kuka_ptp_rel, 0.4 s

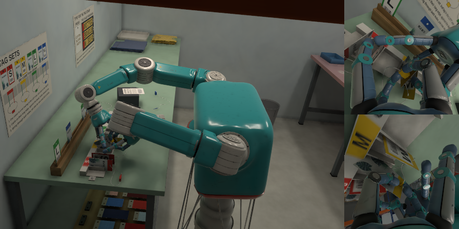R joints 100 28 -92 59 -43 95 50, 463 -61 73, -56 16 -82, -83 2 56, 14, tips 0 -15 111, 94 0 111, 0 12 111, -93 0 111. L joints 108 14 -100 111 -142 95 124, 468 -36 72, 88 -1 -48, 47 -8 88, 9, tips 0 11 111, 76 0 122, 0 -12 111, -85 0 117. Torso joints 311. Base. Camera 218 1046 788, 1 -89 -46, -100 -5 8

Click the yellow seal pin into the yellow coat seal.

R: PTP_REL {A1 0.48, A2 4.77, A3 0.93, A4 3.50, A5 -0.25, A6 -1.82, A7 -0.15}
R: GRIP(13.5)
R: SET_thumb({thumb_x 0.0, thumb_y 1.9, thumb_z 0.3})
R: SET_index({index_x 1.9, index_y 0.0, index_z -2.1})
R: SET_middle({middle_x 0.0, middle_y 0.9, middle_z 0.0})
R: SET_ring({ring_x 0.2, ring_y 0.0, ring_z 0.0})
L: PTP_REL {A1 -0.06, A2 0.83, A3 -0.17, A4 1.03, A5 -0.25, A6 0.12, A7 0.21}
L: GRIP(0.0)
